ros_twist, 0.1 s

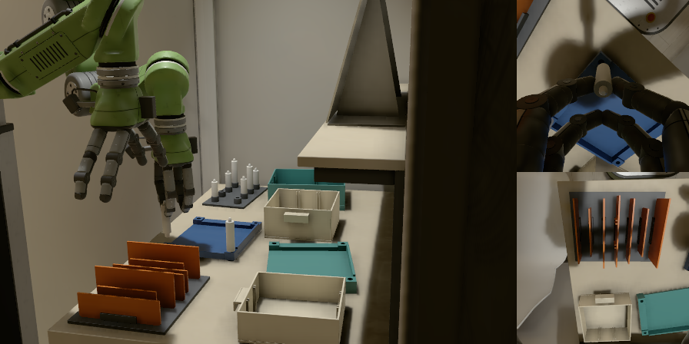R 391 -241 205, 0 0 -100, 0 100 0, 126, tips 18 -101 127, 18 102 129, -18 102 129, -18 -102 129. L 370 1 92, 0 1 -100, -60 80 1, 9, tips 18 12 145, 18 -13 146, -18 -5 145, -18 5 145. Base. Camera 794 -1053 447, -23 94 -25, 97 23 -2

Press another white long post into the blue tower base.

right_twist: {linear: {x: 0.000, y: 0.000, z: 0.000}, angular: {x: 0.00, y: 0.00, z: 0.00}}
right_gripper: {position: 0.126}
right_thumb: {thumb_x: 0.000, thumb_y: 0.000, thumb_z: 0.000}
right_index: {index_x: 0.000, index_y: 0.000, index_z: 0.000}
right_middle: {middle_x: 0.000, middle_y: 0.000, middle_z: 0.000}
right_ring: {ring_x: 0.000, ring_y: 0.000, ring_z: 0.000}
left_twist: {linear: {x: 0.000, y: 0.000, z: 0.000}, angular: {x: 0.00, y: 0.00, z: 0.00}}
left_gripper: {position: 0.000}
left_thumb: {thumb_x: 0.000, thumb_y: 0.000, thumb_z: 0.000}
left_index: {index_x: 0.000, index_y: 0.000, index_z: 0.000}
left_middle: {middle_x: 0.000, middle_y: 0.000, middle_z: 0.000}
left_ring: {ring_x: 0.000, ring_y: 0.000, ring_z: 0.000}
cmd_vel: {linear: {x: 0.000, y: 0.000}, angular: {z: 0.00}}
